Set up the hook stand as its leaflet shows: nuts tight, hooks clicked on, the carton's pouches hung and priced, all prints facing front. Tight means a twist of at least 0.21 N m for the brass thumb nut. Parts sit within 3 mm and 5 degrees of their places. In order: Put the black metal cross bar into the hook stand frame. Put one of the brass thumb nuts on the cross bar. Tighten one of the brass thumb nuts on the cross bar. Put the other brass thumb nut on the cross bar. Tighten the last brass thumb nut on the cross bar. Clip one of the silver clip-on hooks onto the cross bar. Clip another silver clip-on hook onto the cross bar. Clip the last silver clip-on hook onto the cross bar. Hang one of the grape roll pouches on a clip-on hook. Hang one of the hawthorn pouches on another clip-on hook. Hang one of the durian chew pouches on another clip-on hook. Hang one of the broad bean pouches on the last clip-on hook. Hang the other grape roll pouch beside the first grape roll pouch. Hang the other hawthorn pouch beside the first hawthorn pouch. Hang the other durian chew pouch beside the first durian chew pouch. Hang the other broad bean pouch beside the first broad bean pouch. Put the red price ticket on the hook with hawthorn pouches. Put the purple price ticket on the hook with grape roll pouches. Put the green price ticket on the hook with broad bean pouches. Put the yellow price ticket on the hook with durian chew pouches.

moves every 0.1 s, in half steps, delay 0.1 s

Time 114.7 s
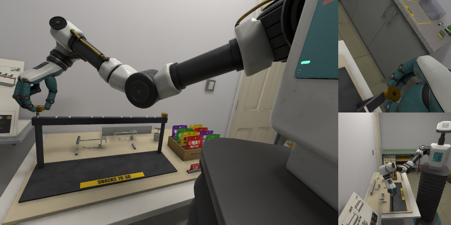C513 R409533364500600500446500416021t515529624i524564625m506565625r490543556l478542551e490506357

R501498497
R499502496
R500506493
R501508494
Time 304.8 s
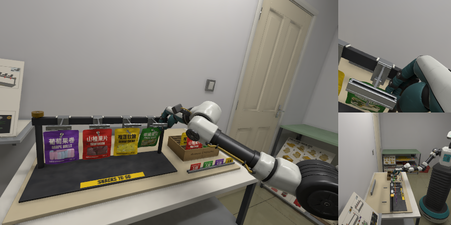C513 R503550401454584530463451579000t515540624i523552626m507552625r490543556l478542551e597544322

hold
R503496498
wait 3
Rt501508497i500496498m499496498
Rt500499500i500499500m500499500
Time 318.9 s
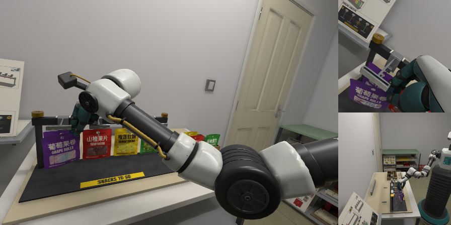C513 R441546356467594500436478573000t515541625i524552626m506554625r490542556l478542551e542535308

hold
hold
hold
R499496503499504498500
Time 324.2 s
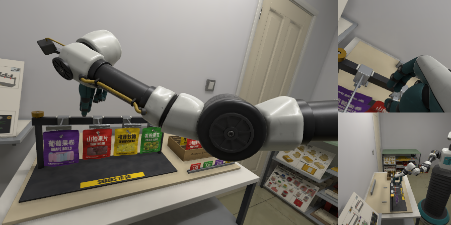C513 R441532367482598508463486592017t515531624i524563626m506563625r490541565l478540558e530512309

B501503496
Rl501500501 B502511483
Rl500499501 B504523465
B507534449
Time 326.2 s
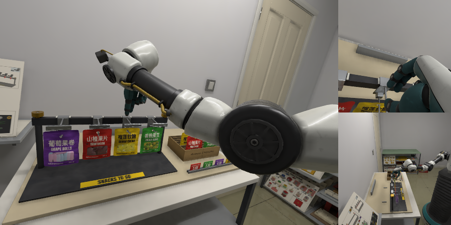C513 R471532384485598513492486599017t515531624i524563626m506563625r490540566l478539560e539511303

R572498524497490502500
R592498533495488503500
R604500536494486502500
R608502539494486502500
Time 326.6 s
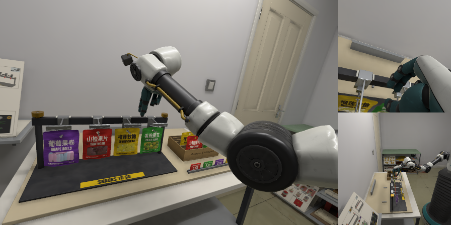C513 R486532390482598509485488598017t515531624i524563626m506563625r490540566l478539560e547522308

R608504539494486502500
R609506540492486503500
R609508540492486503500
R609512540495486503500
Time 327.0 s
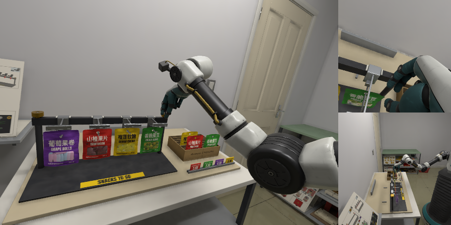C513 R508534398480598502475493597017t515531624i524563626m506563625r490540566l478539560e565530319

R607518541495486503500
R604522541492484503500
R603526539492484503500
R599532540493486504500
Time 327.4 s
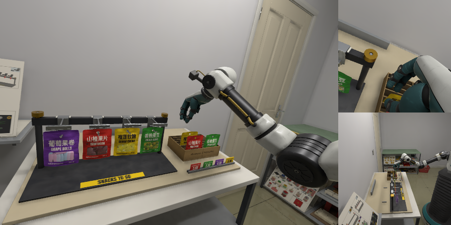C513 R529539407479598496465496594017t515531624i524563626m506563625r490540566l478539560e590531329

R592538540495486503500
R582540536495486503500
R561536527495490503500
R541526518497494502500
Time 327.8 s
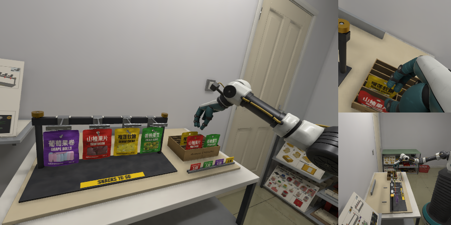C513 R547547415477597490456499590017t515531624i524563626m506563625r490540566l478539560e612526334

R520512508498496501500
hold
hold
hold
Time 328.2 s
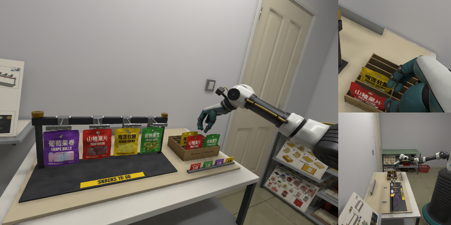C513 R551550417477597488454500589017t515531624i524563626m506563625r490540566l478539560e617523335

R499514496
R499528496
R499536496
R499530496
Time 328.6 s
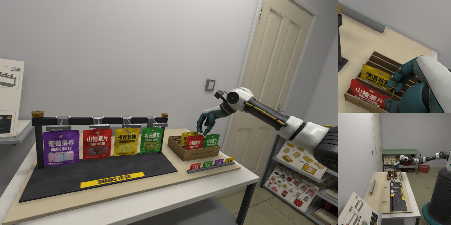C513 R551554417477597488454500589017t515531624i524563626m506563625r490540566l478539560e617525334

R499518496
hold
hold
Rt500505500i500494500m500496500
hold
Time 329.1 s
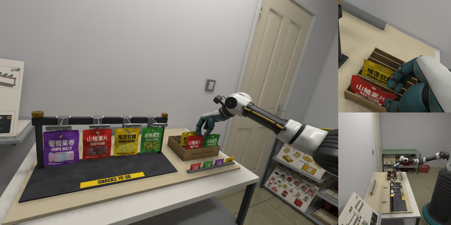C513 R551558417477597488454500589017t515531624i524563626m506563625r490540566l478539560e617526334

Rt500505500i500494500m500495500
Rt500504500i499494499m500495500
Rt500504500i500494500m500495500
Rt500504500i500495500m500495500
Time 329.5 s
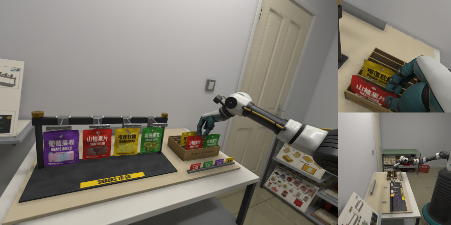C513 R551558417477597488454500589005t515536624i524556626m506557625r490540566l478539560e617526334

Rt500505500m500495500
Rt501504499i499497499m500499500
Rt501510496i498494497m499498498r500500498l501501498
Rt502516493i497492496m499495496r500500497
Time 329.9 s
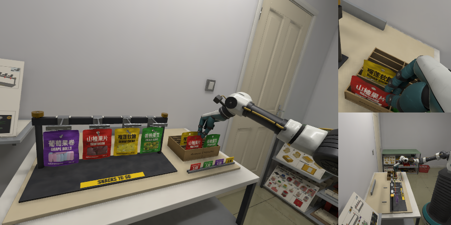C513 R551558417477597488454500589000t515538625i524552626m507553626r490540566l478539560e617526334

Rt502516493i498492496m499493496r500500497l501500497
Rt502516494i498491497r500500497l501500497
R501486497r500500497
R501466497r500500497l500500498
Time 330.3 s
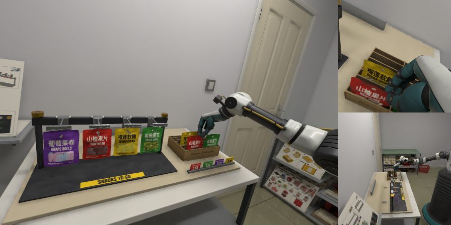C513 R551558417477597488454500589000t515540624i524552625m506553625r490540563l479539557e617526334

R499438496r500500497l500500498
R497412492
R484410472502498499500r500501497l500501498
R458432441503496498500
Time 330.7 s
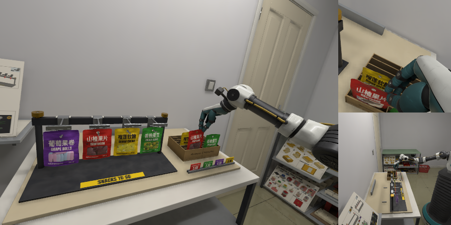C513 R550548417477597488454500589000t514540624i524551626m506553624r490540559l479540554e617523335

R439458416505494497500
R428472406506494498500i497491496r499501499l500501498
R425480406504496499500
R426488407503496501500
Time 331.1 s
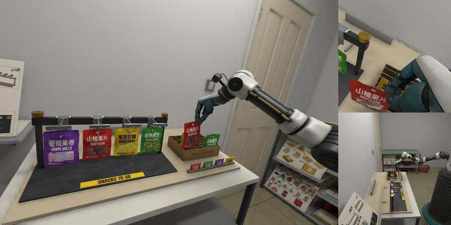C513 R541538405479597491452498588000t514540624i524551626m506553624r490541557l479541552e615525334

R423490407503496501500r500502499
R423492410506496501500
R420492409506496501500
R419496412506498501500
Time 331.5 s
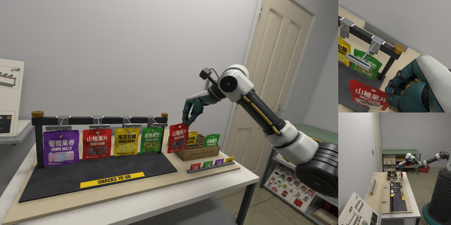C513 R524536384478597494450494586000t514540624i523551625m505553625r490543556l478541551e600537327

R416498414506498501500
R416502417506498501500
R412504419507498503500
R410508423505498504500
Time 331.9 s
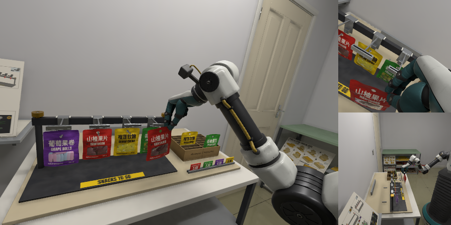C513 R507536367477597497448490585000t514540624i523551625m505553625r490543556l478541551e577546311

R407510432506498506500
R401514441509500506500
R402518465509500506500
R406524496507500507500
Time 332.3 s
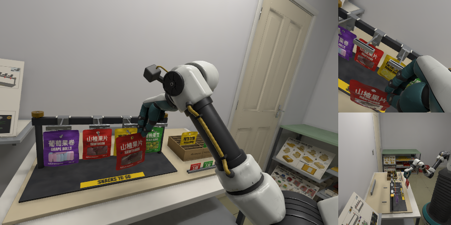C513 R487539354474597502448485584000t514540624i523551625m505553625r490543556l478541551e558548292

R421522529507500507500
R444516552506498506500
R465504559503494505500
R475500556502490503500
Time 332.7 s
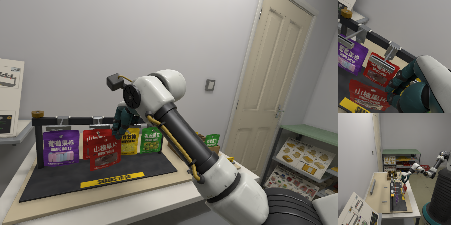C513 R470544357471596506448479583000t514540624i523551625m505553625r490543556l478541551e551542290

R480500542501484504500
R485502527501480504500
R486504514499480506500
R482506502498488504500
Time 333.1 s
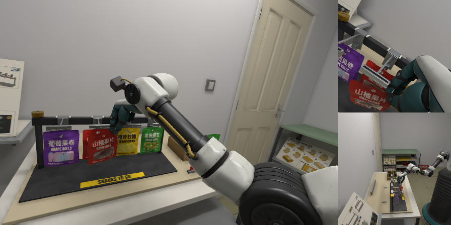C513 R465545367469595503440478577000t514540624i523551625m505553625r490543556l478541551e551536298

R486506497498494504500
R492500496
hold
hold
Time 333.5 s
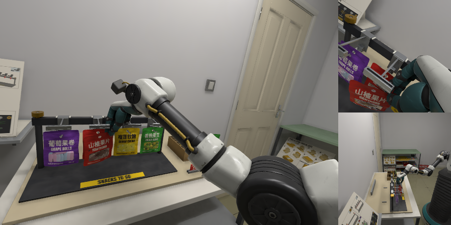C513 R462547367467594499436478573000t514540624i523551625m505553625r490543556l478541551e551535300

hold
R498496504499502498500
R494496509497504499500
R492494510497506499500
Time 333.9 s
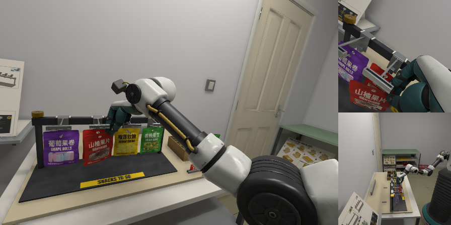C513 R462547367467594499436478574000t514540624i523551625m505553625r490543556l478541551e550534300

R494498509496508498500
R496496505498508497500
R498498504499508498500
R498500504500510500500
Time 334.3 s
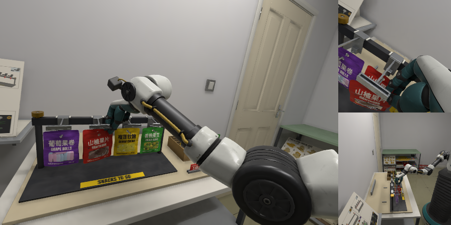C513 R461547370468595498439481577000t514540624i523551625m505553625r490543556l478541551e548531301

R496502505500512500500
R496502505502512499500
R498502504502514499500
R498500501502518496500
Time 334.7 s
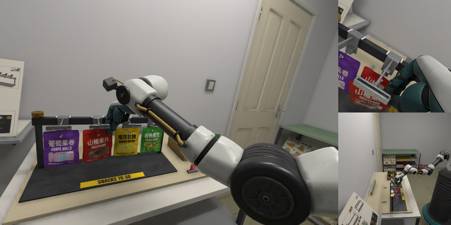C513 R460548372468595501445481581000t514540624i523551625m505553625r490543556l478541551e547529300

R499496498501522494500
R497494499503526493500
R497492502503526491500
R495494503504518488500
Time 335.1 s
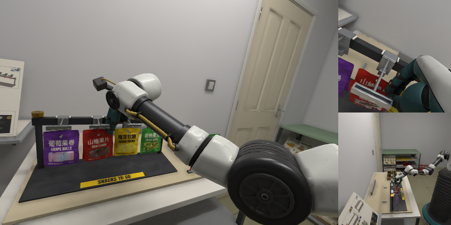C513 R460548373472596506457482589000t514540624i523551625m505553625r490543556l478541551e544527298

R494490506504512488500
hold
R499494498
hold
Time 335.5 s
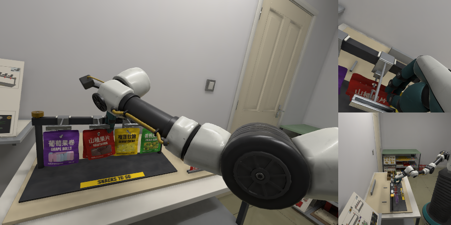C513 R459547374480597511465483592000t514540624i523551625m505553625r490543556l478541551e540520298

hold
hold
R502494496t502514495i498492497m500494498
R502492496t501506498i499496499m500497499
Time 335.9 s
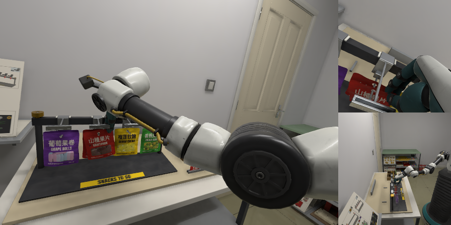C513 R459547374480597511465483592000t514540624i523551625m505553625r490543556l478541551e540520298

Rt500499500i500501500m500500499
Rt500497500i500503500m500502499
Rm500503500
hold
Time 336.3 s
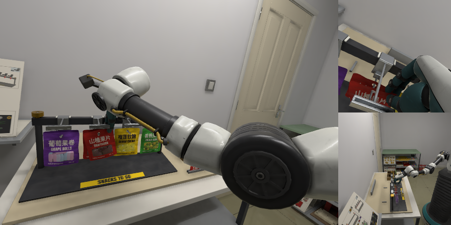C513 R459547374480597511465483592000t514538624i523552626m506554625r490543556l478541551e540520298

Rm499500500
Rm500499500
hold
hold
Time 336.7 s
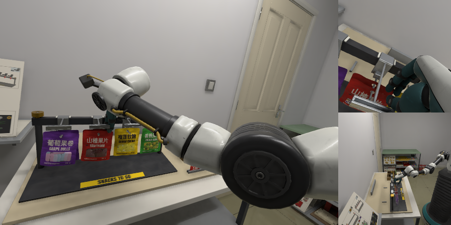C513 R459547374480597511465483592003t514537624i523554626m505556625r490543556l478541551e540520298

Rt500499500
hold
hold
hold
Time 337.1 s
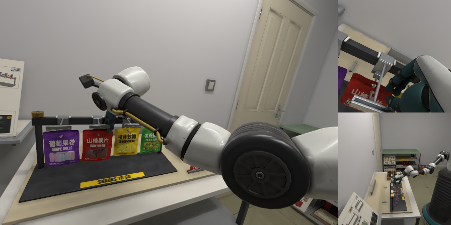C513 R459547374480597511465483592002t514537624i523554626m506555625r490543556l478541551e540520298

Rt500499500
hold
hold
R502484496
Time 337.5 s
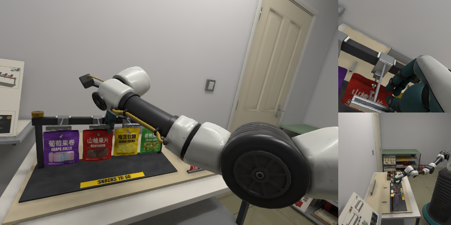C513 R459547374480597510465483592002t514537624i523554626m506555625r490543556l478541551e540520298

R503470498t500498501
R508448497t500500501i500503500m500501500r500499501l500499501
R516432499t501497500i500506499m500505500r500499502l501497503
R541426511497498499500t501495500i500508500m500508501r500498506l500499504
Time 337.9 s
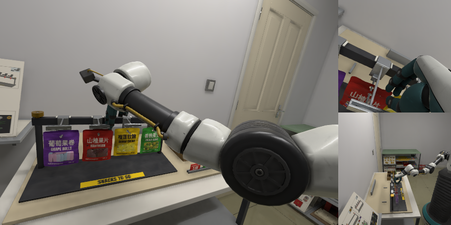C513 R459544374480597510465483592004t514536624i523554626m506555625r490543556l478541551e539519298

R568434527496498501500r500499504l500499503
R590450541496496501500r500497504l500500505
R596464546493496500500m501501500r500499505
R599478551493496500500t500499500l501500504
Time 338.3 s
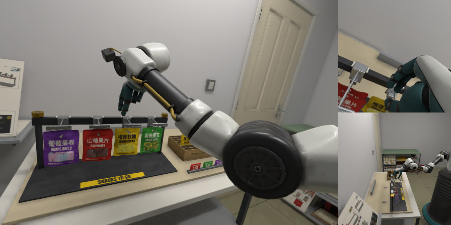C513 R471530379479597508464484592016t515531624i523563626m506563626r490540561l478539556e544521303

R598488553493496500500
R598498553493496500500
R599502554
R597508555496498501500
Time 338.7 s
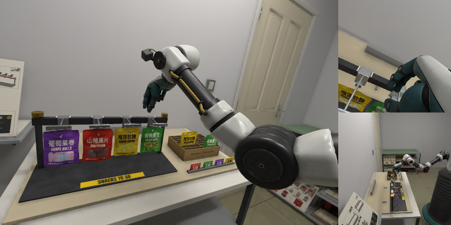C513 R491528390479598503461489591017t515531624i523563626m507563625r490540566l479539560e556525315

R597514555494496502500
R596518556494496502500
R594524558494496502500
R590528555496496501500
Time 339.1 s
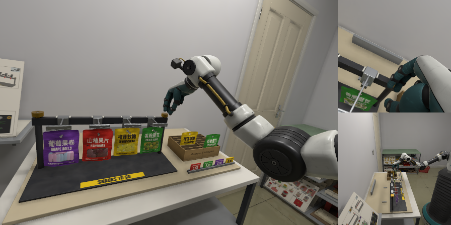C513 R510531402478598498459492591017t515531624i523563626m507563625r490540566l479539560e573527326

R590532555496496501500
R590538555493498500500
R586540556493498500500
R580544555494496502500
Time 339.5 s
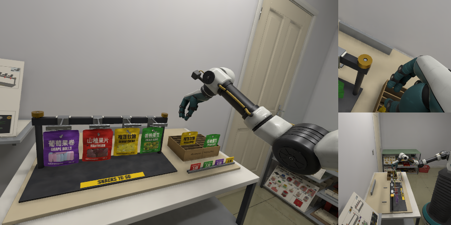C513 R528538414478597494457496590017t515531624i523563626m507563625r490540566l479539560e589525333

R573546552496496501500
R557538539496498501500
R538526525
R519512511498500501500
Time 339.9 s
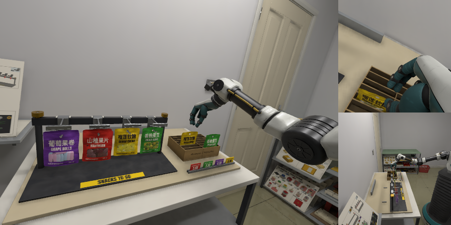C513 R543548425477597488455500589017t515530624i523563626m507563625r490540566l479539560e596520336

hold
R502496496
hold
R502496496
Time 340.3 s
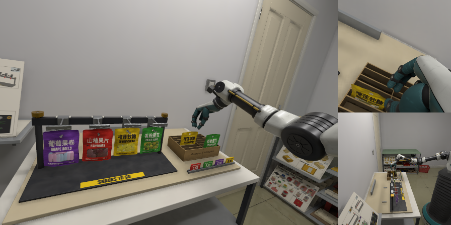C513 R545550427477596487454501589017t515530624i523563626m507563625r490540566l479539560e595519337

R502500496
R502514496503498501500
R504528495
R504532495
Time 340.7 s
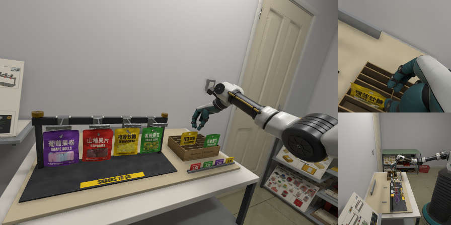C513 R546553427477597488454500589017t515530624i523563626m507563625r490540566l479539560e596519337

R501526494
R499512496
hold
hold
